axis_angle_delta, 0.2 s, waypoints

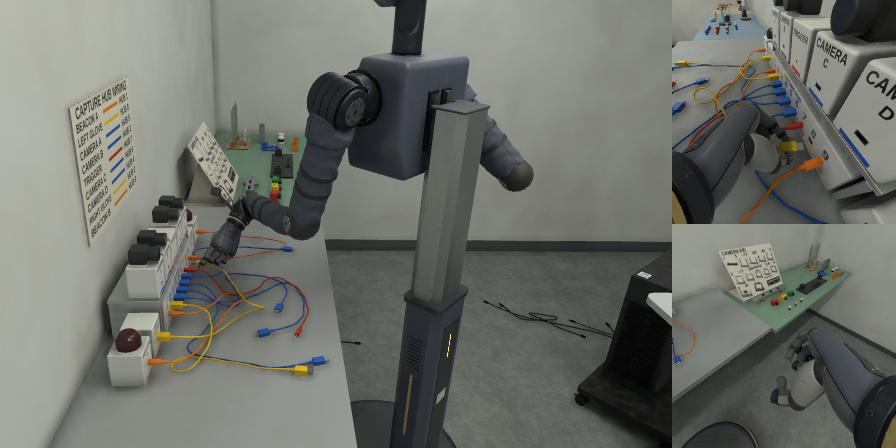R 265 -371 240, 19 49 -85, 93 -36 0, 17, tips 17 24 106, 17 69 108, 6 43 74, -10 40 66, -21 39 60. L 484 296 43, 44 43 -79, 71 -71 0, 3, tips 11 -31 124, 17 -58 125, 6 -40 64, -10 -37 59, -21 -37 54. Base. Camera -666 1125 776, 57 -72 -40, -77 -64 5

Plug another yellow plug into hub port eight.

right gripper: 1.7; thumb: 0.0 0.0 0.0; index: -0.1 0.0 0.0; middle: 0.0 0.0 -0.1; ring: 0.0 0.0 0.0; little: 0.0 0.0 -0.1
left gripper: 0.0; thumb: 0.3 -0.8 -0.2; index: 0.1 0.8 -0.2; middle: 0.0 -0.1 0.0; ring: 0.0 0.0 -0.1; little: 0.1 0.0 0.0
base: 0.0 0.0 0.0
